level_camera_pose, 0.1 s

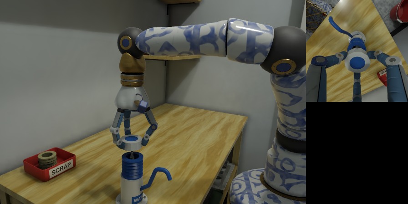R -50 245 566, 0 100 0, -98 0 17, 52, tips 0 -33 146, 30 17 146, -29 17 146. Base. Camera 428, 1 24 97, 100 -3 0
R488561392500600500402500517052t500500500i500500500m500500500 B500500500

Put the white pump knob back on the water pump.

R488563390500600500402500517036t500520493i475486489m525485489
